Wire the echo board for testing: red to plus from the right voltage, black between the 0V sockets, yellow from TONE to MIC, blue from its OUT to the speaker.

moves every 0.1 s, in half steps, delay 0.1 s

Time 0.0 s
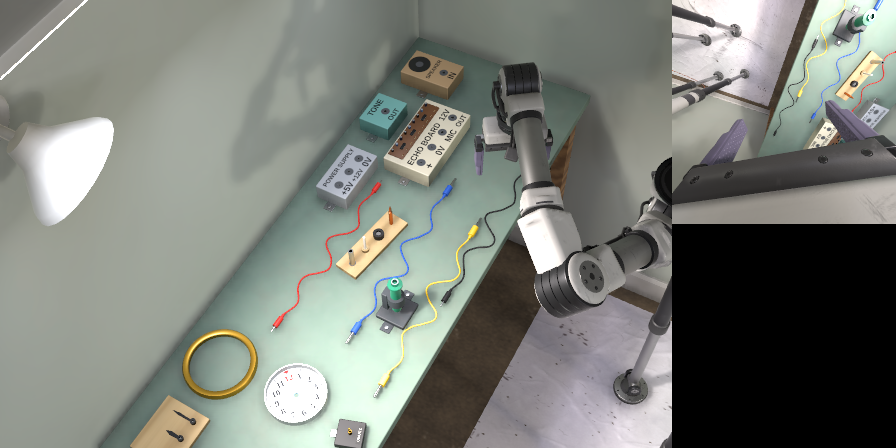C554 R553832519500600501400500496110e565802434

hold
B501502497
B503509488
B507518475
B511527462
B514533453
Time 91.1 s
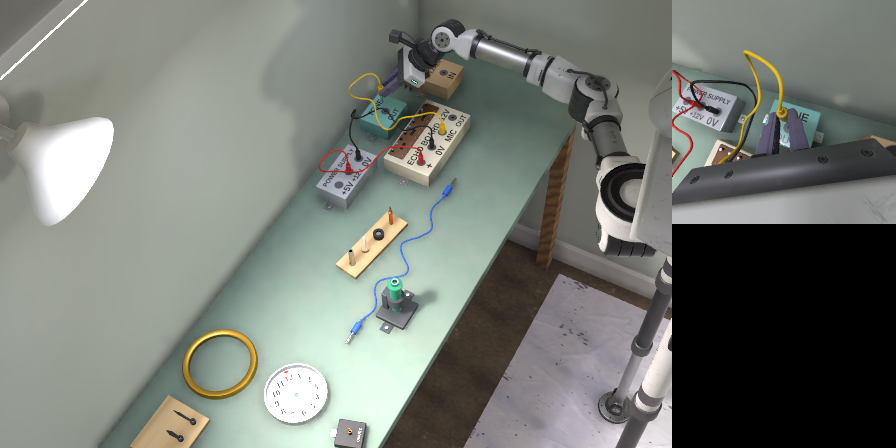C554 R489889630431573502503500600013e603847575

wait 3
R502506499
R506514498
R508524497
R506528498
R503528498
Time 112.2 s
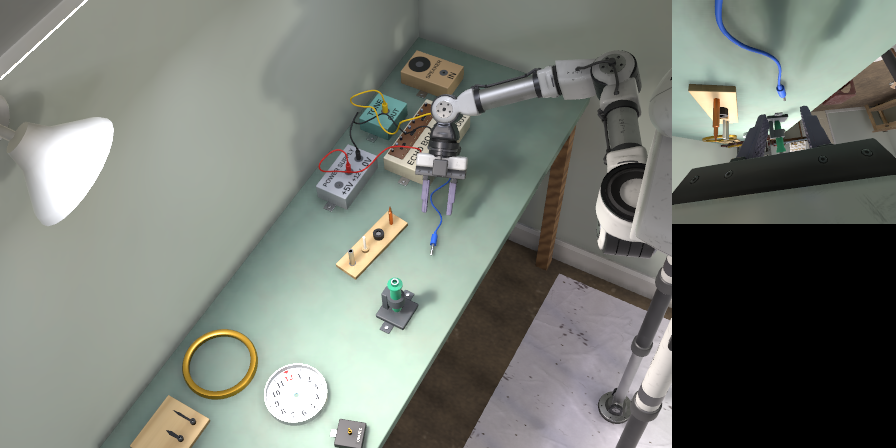C554 R518901544485569429598500480045e612832575

hold
R498506494500500500484
R498514487
R494528475
R493538466500502500500
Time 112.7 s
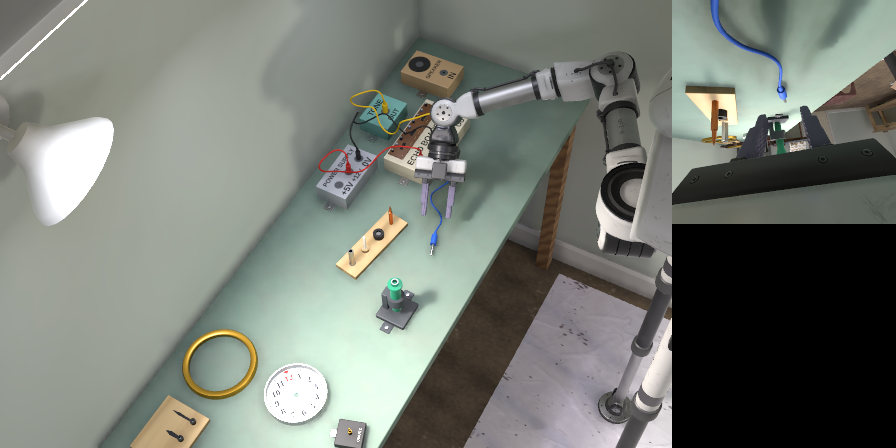C554 R517904542485569429598500480038e611833575

R492544464
R493544473500504500500
R494540482
R497534490e488512501
R499524496e493506500
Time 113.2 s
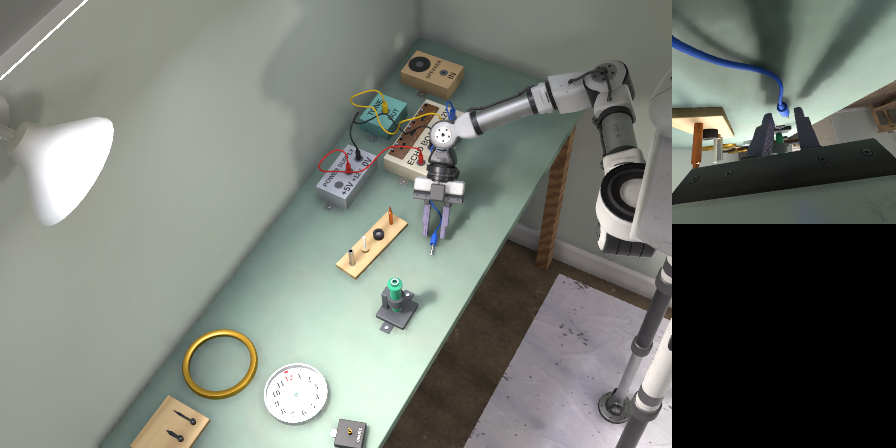C554 R516914535484569429597500478029e609839575

R500516500
hold
hold
R500502500
R500498500503500500471
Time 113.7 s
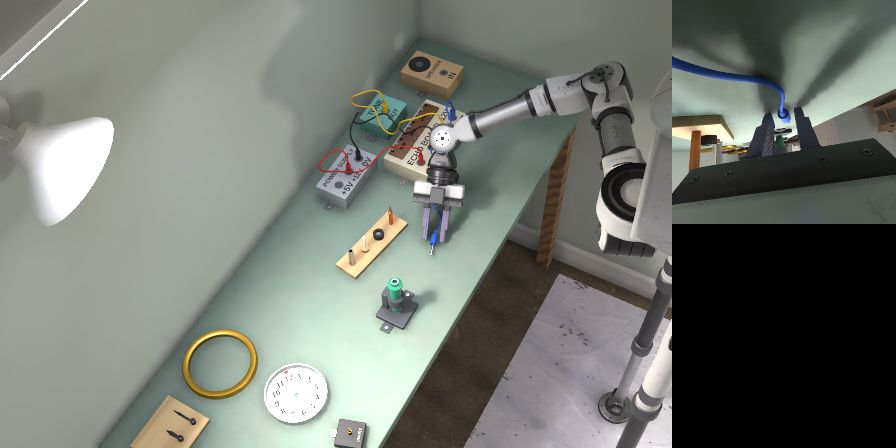C554 R516915535484568429597500477029e609839575

R500496500
hold
hold
hold
hold
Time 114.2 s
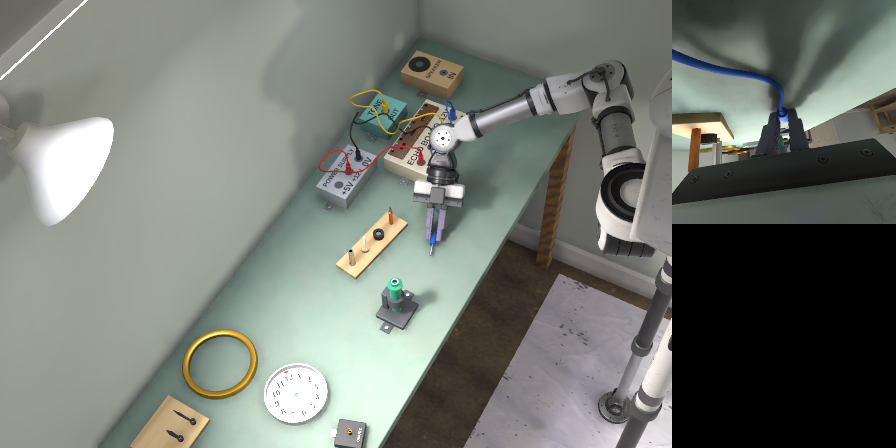C554 R516915535483569430597500477013e609838575

hold
R500506500
R500512500
R500512500
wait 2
R500500500
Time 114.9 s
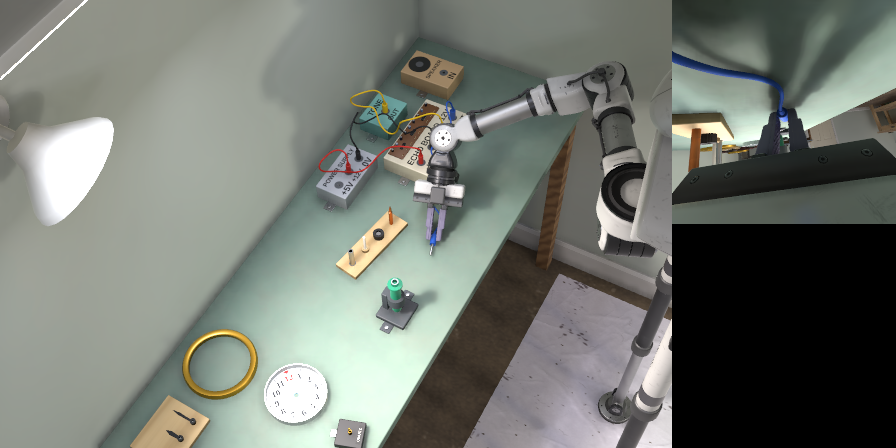C554 R516915535483568429597501478012e609839575

R500484500
R500452500
R505424504503500500500e510446497
R513412522512500499500e523426494
R526414543519498499500e531414488
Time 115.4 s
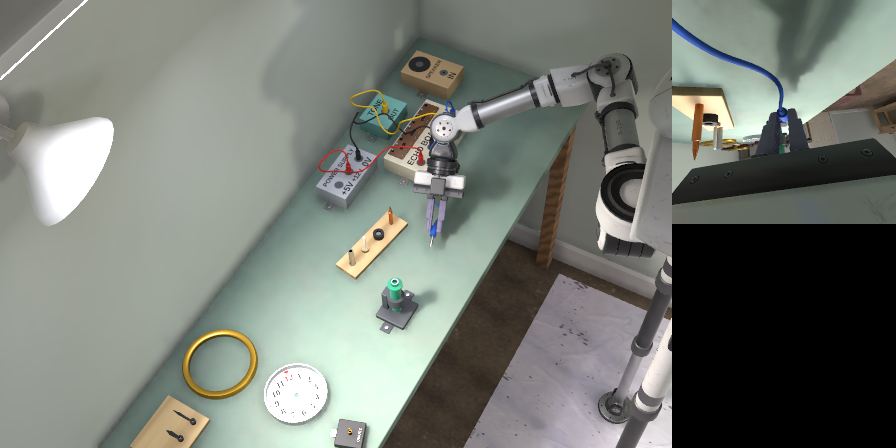C554 R517902537483571432597501477012e612830575

R537426567526498501500
R543440578531498505500
R544452586535496507500
R544458589536494509500e557468479
R542464593536494509500e555480481
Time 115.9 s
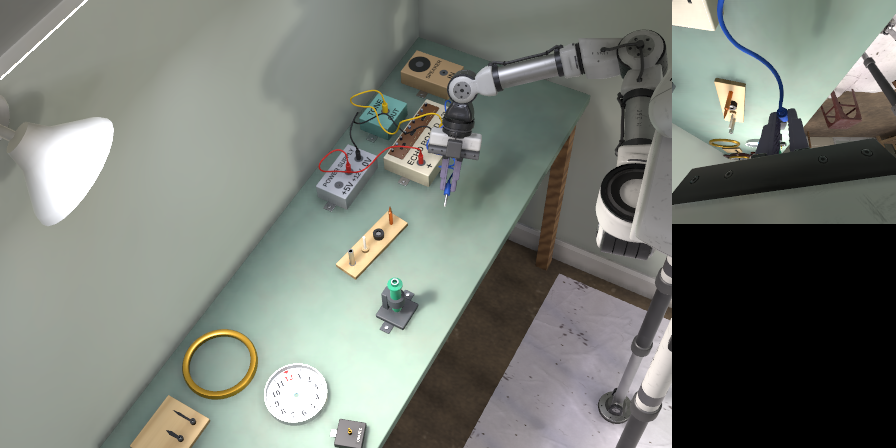C554 R527887556481586452598511482012e624814570

R540470594537494511500e551478479
R537474597539492509500e543470477
R534476596540490511500
R531478598540488511500e541506485
R528480598539488509500e539516489
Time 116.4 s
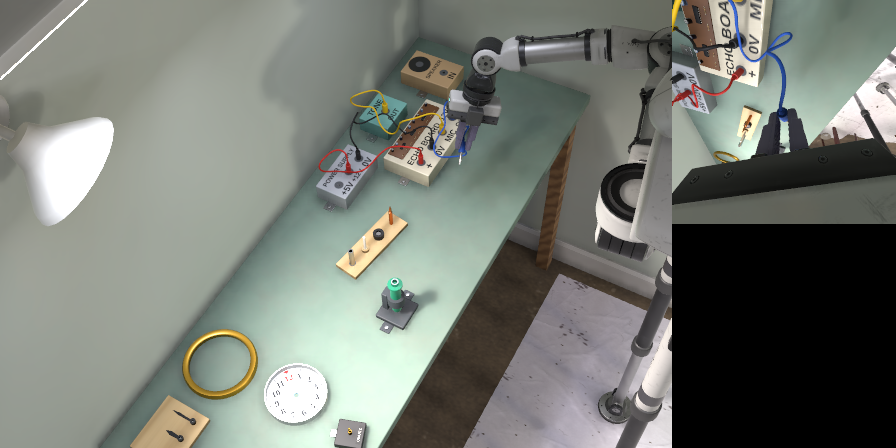C554 R536880580475595481597525495012e636810565

R525484597539486509500e530510491
R521486598539484509500e524496488
R516488599540482508500
R512490600540482508500
R506494599539480507500
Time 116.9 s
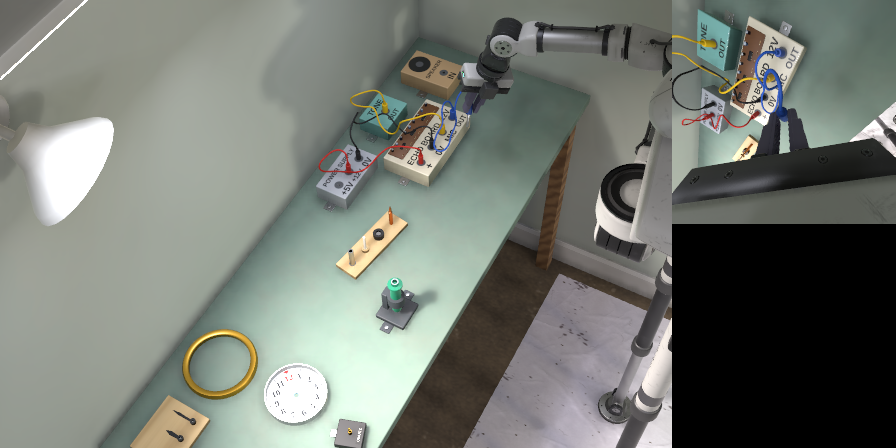C554 R541877605468594509594530518013e642812563

R503498598539478507500e504512502
R499504599538478505500
R493508598540478504500
R487514595538476502500
R483516593537474501500e480532517
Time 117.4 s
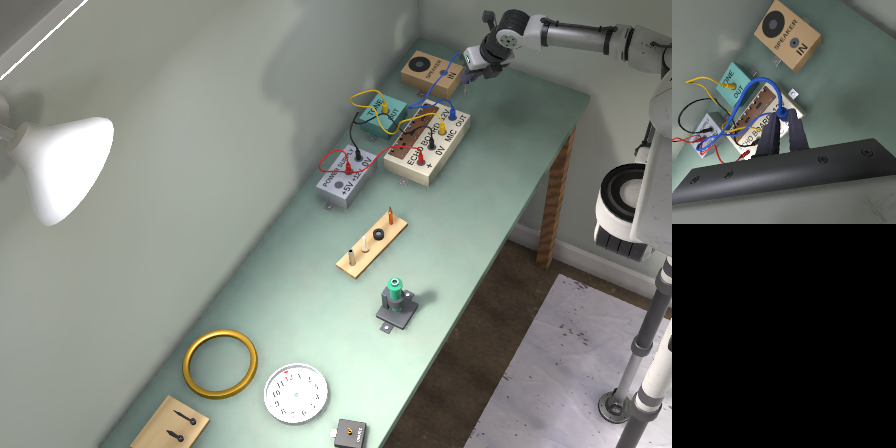C554 R540878630460586532586523545013e641818565

R477520592534474500500e474534519
R474524592534474500500e466538522
R469530588532476500500
R467530582528476498500
R467530568522480497500
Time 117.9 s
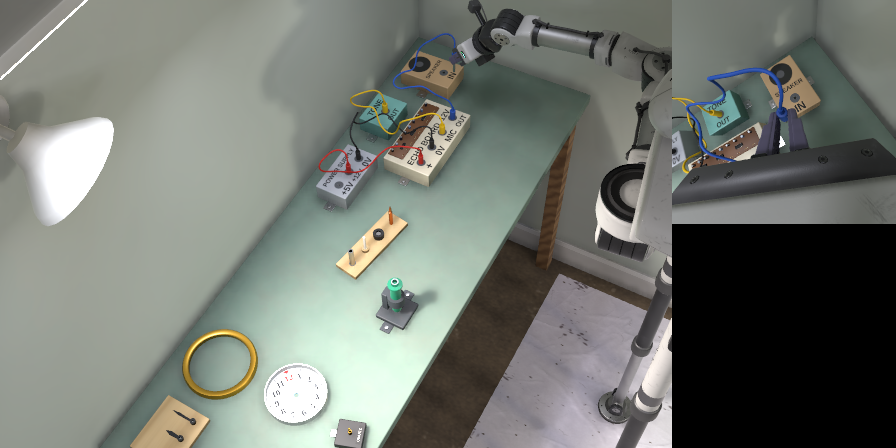C554 R534884652452576544574507567013e632829570

R472524554516484498500
R478520538509488499500
R486512525503492500500
R491506511
R498502504
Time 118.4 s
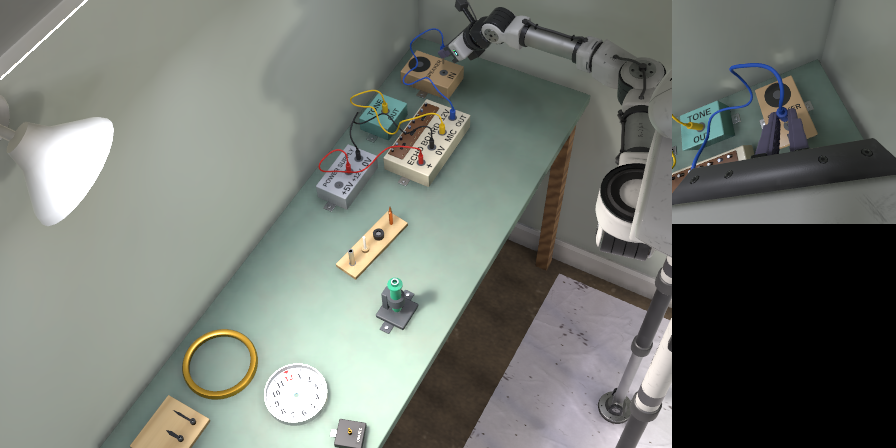C554 R529889661449573545567501574013e625836573

hold
hold
R500500500
hold
hold
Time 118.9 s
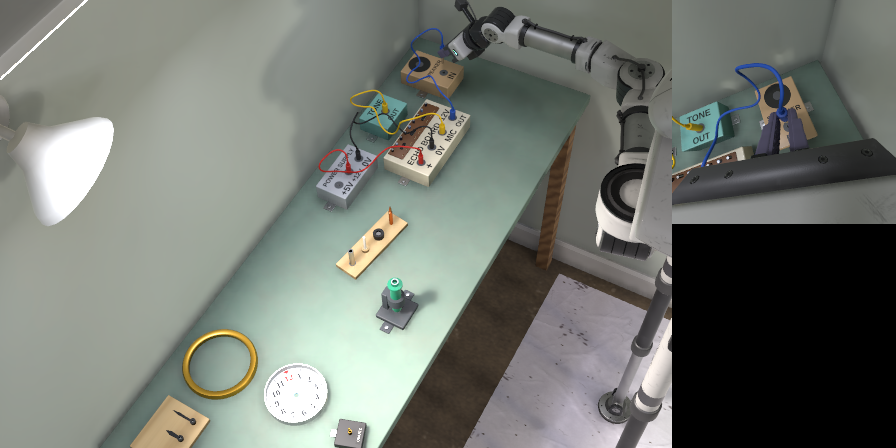C554 R529889661449573545567501574013e625836573

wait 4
R502508499
R500516497
R502524496
R500526497e503504500
R502524499
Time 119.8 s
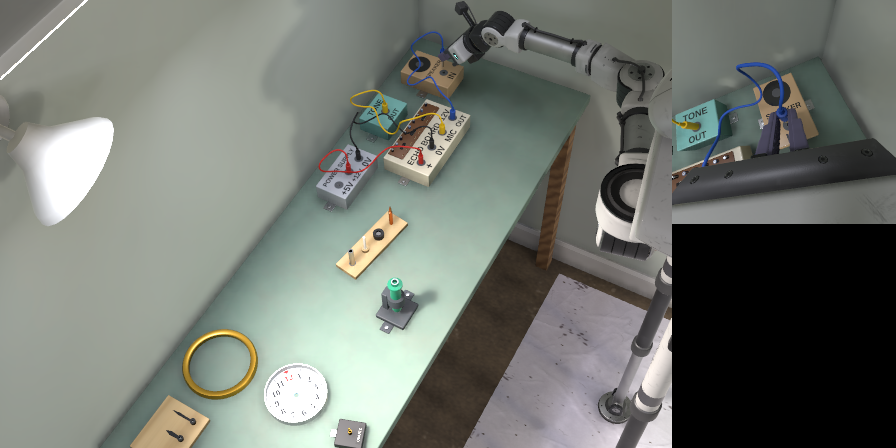C554 R529893660449573545567501574013e625838573

R500520500
R502518499
R500516500
R500516500
R500516500
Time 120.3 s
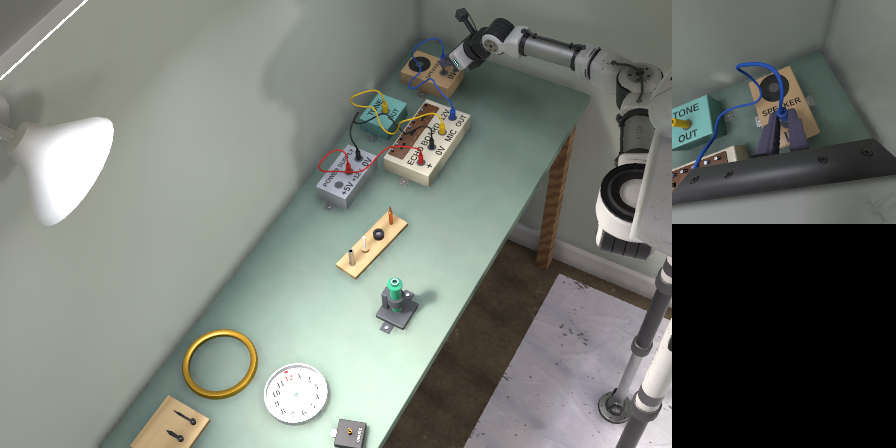C554 R529897660449573545567501574012e625840573

hold
hold
R500502500
R500500500502500499500
hold
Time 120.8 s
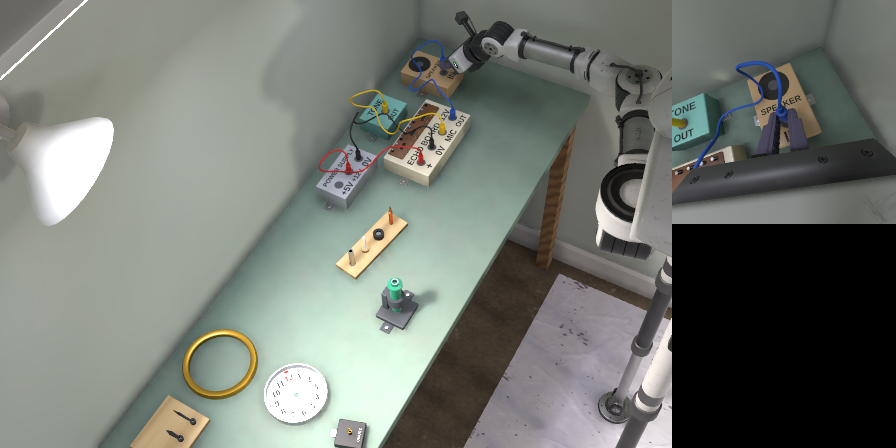C554 R529899660449573545567501574013e625841573

hold
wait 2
R500510500
R500520500
R502528499499500498500
R502534499
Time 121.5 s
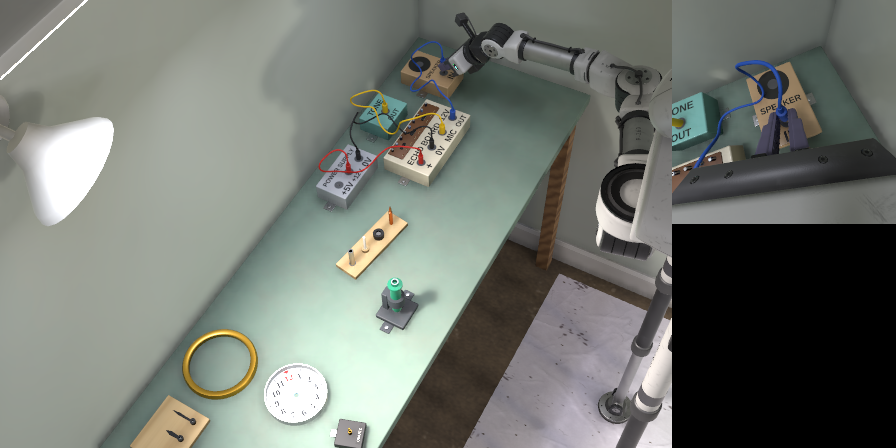C554 R529900660448572546567500575013e625842573

R502542499495500493500
R502540499495500493500
R498538501
R497532502
R497510502e486496505
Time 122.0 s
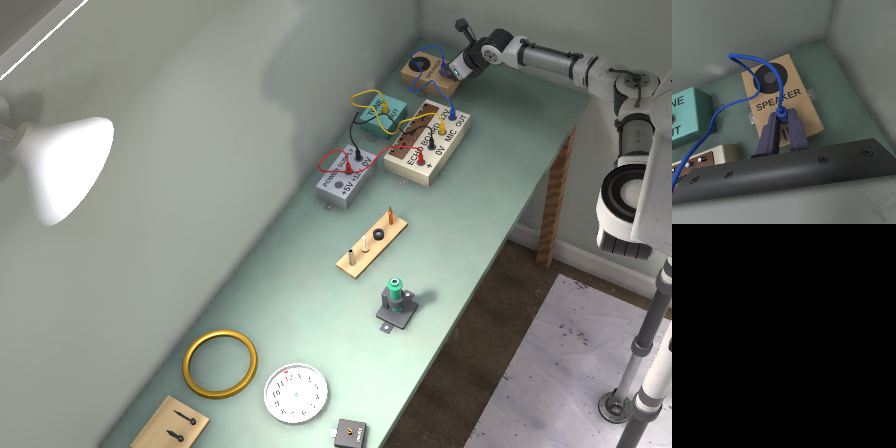C554 R529904660449573545567500575013e624844573

R497504502499500498500e494492502
R497498502500500500500
R497492502501500502500
hold
hold
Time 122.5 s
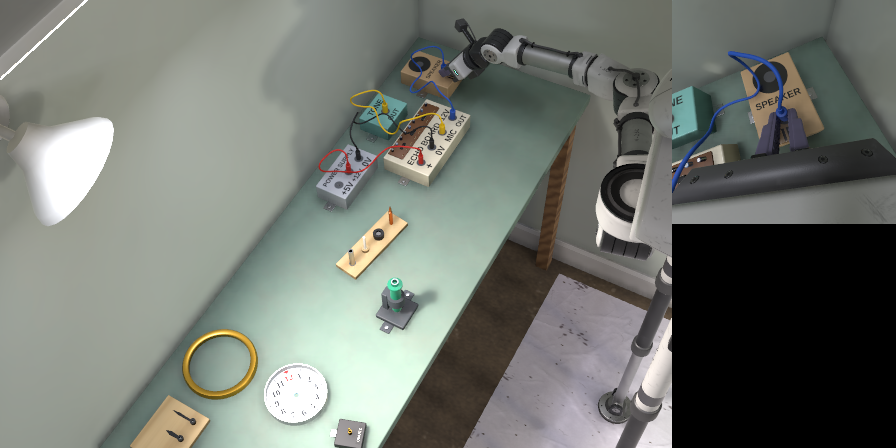C554 R529904660449574545567500575013e624843573

R497492502501500502515
hold
hold
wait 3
R500500500
hold
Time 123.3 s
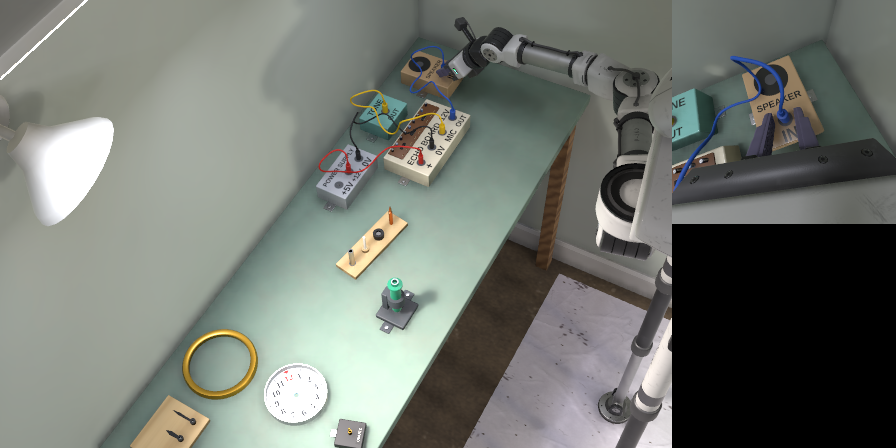C554 R529903660449573545566500575028e624843573

hold
R507492493
R518482484
R534464471
R545448460
R545424460e564442476
R537408466500500500532
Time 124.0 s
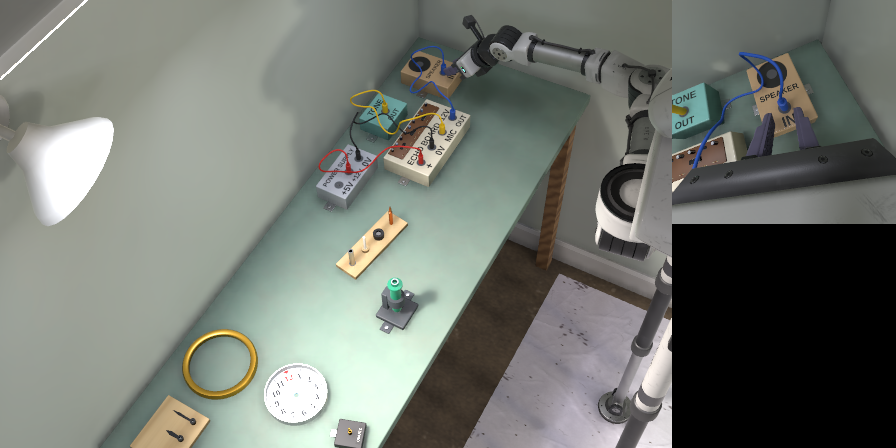C554 R536895654449573545567500575028e636836569

R529396472
R524396475e534442478
R521408481
R516426484
R512452489
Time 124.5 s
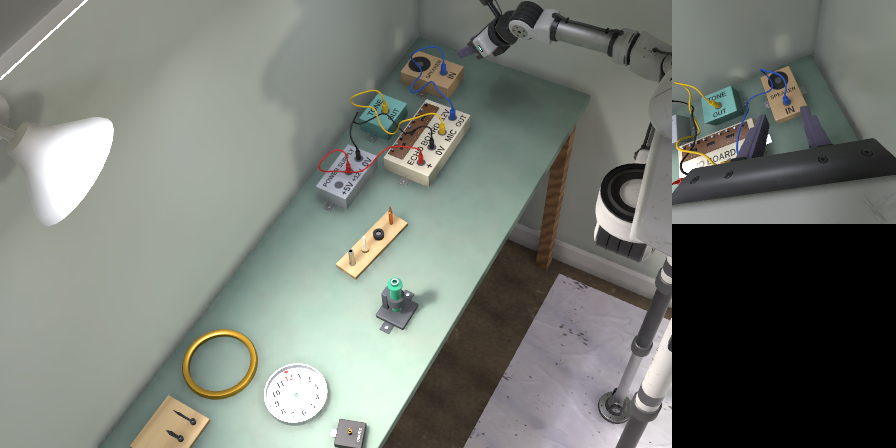C554 R543871648449573546567500574059e644822564

R508468494
R503484498
hold
R500500500
hold
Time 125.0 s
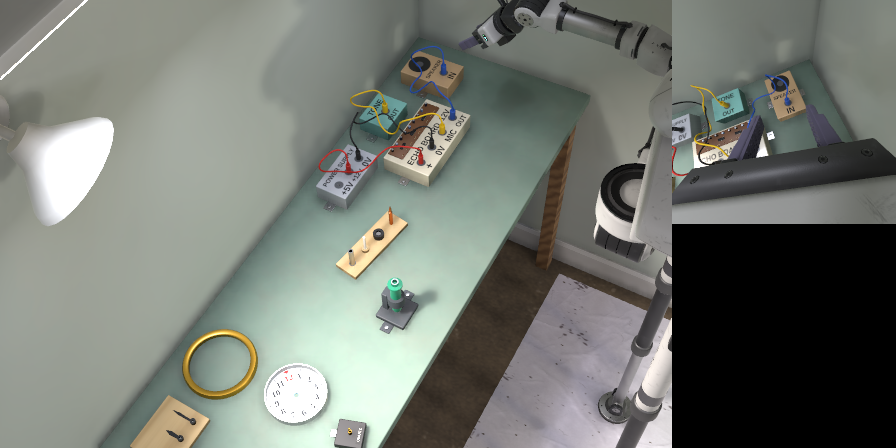C554 R544865647449573545567501575060e645821564

hold
hold
hold
hold
hold
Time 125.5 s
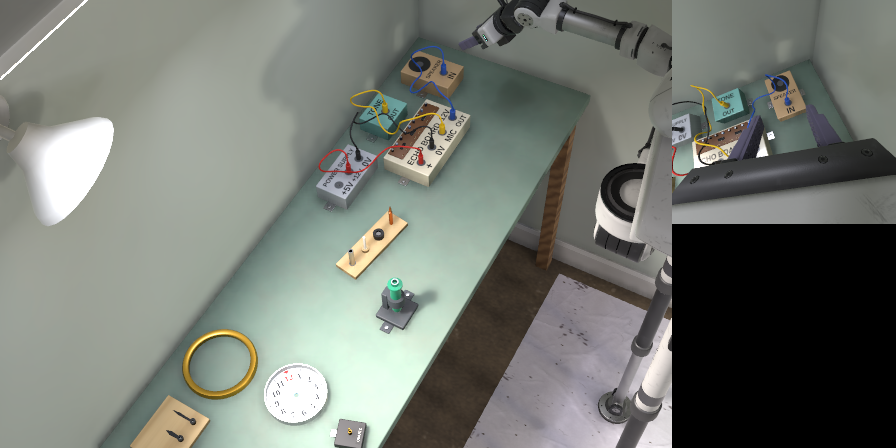C554 R544865647449573545567501575060e645821564

hold
hold
hold
hold
hold
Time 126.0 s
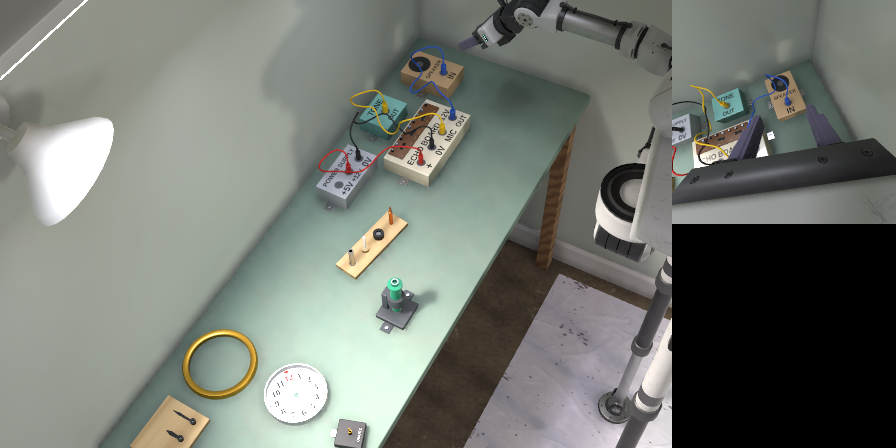C554 R544865647449573545567501575060e645821564

done
